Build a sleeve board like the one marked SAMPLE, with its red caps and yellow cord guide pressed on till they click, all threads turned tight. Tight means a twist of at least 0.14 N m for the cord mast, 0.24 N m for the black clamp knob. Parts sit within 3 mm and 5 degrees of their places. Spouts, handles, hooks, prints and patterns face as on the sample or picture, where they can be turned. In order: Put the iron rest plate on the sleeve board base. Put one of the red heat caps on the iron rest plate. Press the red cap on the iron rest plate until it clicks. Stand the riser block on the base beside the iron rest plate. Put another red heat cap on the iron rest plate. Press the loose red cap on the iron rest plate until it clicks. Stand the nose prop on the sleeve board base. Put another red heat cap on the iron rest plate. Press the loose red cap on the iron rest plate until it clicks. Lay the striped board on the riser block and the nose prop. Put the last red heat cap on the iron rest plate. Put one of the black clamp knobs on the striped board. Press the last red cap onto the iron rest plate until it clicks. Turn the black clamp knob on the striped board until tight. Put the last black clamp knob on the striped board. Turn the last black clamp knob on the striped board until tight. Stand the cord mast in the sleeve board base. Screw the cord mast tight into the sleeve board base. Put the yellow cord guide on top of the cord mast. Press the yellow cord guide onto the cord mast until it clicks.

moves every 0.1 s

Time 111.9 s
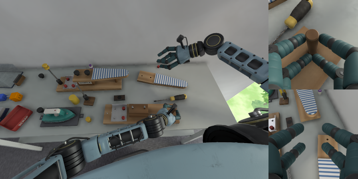C558 R534606363418554520524500597027t519478631i519521631m481522631r481478631e614569284 L551650311559561553566501425019t519516630i519481631m481490629r481506629e447609254 E483557

R508514527500527499500 L499491499t500507501i500494500m500490501r500513502
R508515525500527498500 L499484499t500503501i500499501r500511502e498496506
R509517524500527498500 L499477499m500495501r500507501e496494508
R508519523500527498500 L495469498m500497501e492494510
R508520522500527499500 L490461497t500501500i500501500m500497501r500503500e488494509
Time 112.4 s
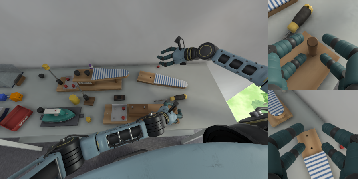C558 R538613376433556549560500580027t519478631i519521631m481522631r481478631e614568284 L550643311559561552566501425027t519521631i519478631m481480631r481520631e445608257 E483557

R507522522500527499500 L483452496500501499500t500501500r500502500e482493511
R507523522500527500500 L478445495i500499500e478491512
R507526523500527499500 L473441495e476490513
R508528524501528499500 L469440495501501500500e475489513
R508533526501528499500 L465441495501502500500e473487512
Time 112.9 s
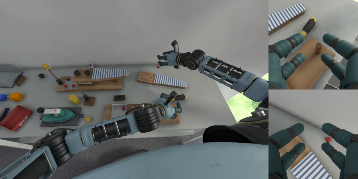C558 R541624387457557571586501551027t519478631i519521631m481522631r481478631e608579286 L541620309560561552565501424028t519522631i519478631m481479631r481522631e436604261 E483557

R508538527500528499500 L462444494e471486510
R507543530500527499500 L457447494500502499500e468485508
R506547531499526499500 L453450495501502499500e465485504
R504546529500522499500 L449454495501502499500e460484500
R501540524500517499500 L445459495501503499500
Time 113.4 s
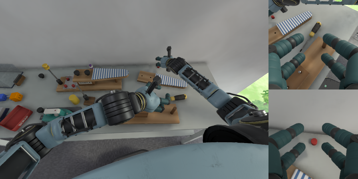C558 R546642401487557581599501515027t519478631i519521631m481522631r481478631e588599289 L522597307563559551563501422028t519522631i519478631m481478631r481522631e421598264 E483557

R500529516500511499500 L442465495
R500518509500506500500 L438471496500503499500
R500509503500503500500 L436478496501503500500
L434484497501503499500
R500500499 L432490497501503499500
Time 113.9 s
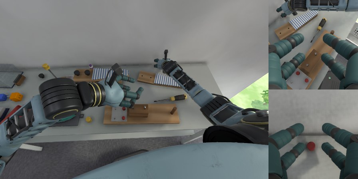C558 R546651406495557582600501505027t519478631i519521631m481522631r481478631e578603292 L496585305565558548559501419028t519522631i519478631m481478631r481522631e399591253 E483557

L431495498500503499500
L431501498500503499500
L431506499501503499500
L431510499501503499500
L432513499501503499500
